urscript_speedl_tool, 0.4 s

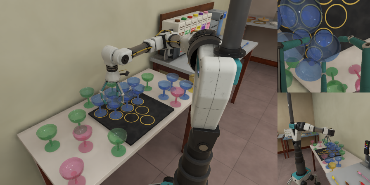R -139 649 901, 0 100 0, -21 0 -98, 89, tips 0 -50 199, 45 26 199, -44 25 200. Base. Camera 771, 0 55 84, 100 0 0

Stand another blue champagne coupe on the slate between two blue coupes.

speedl(in_tool([0.002, -0.004, -0.040, 0.00, 0.00, 0.00]), a=5)
rq_move(111)
set_thumb([0.000, -0.013, 0.000])
set_index([0.011, 0.006, 0.000])
set_middle([-0.009, 0.004, 0.000])
set_base([0.000, 0.000, 0.000])
